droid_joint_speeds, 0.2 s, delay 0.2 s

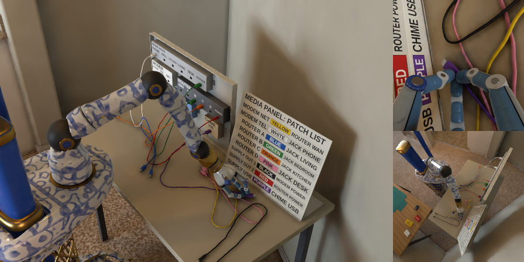R joints 29 62 -10 97 -136 23 -11, 507 -438 796, 29 -64 -71, -28 65 -71, 4, tips 0 -15 147, 9 0 142, -5 -1 142. Torso joints 571. Base. Camera -569 -1078 2030, 62 50 -60, 63 -78 0

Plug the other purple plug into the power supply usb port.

[0.00, 0.00, 0.00, 0.00, 0.00, 0.00, 0.00, 0.99, 0.000, 0.000, 0.000, 0.000, 0.000, 0.000, 0.000, 0.000, 0.000, 0.000, 0.000, 0.000, 0.00]
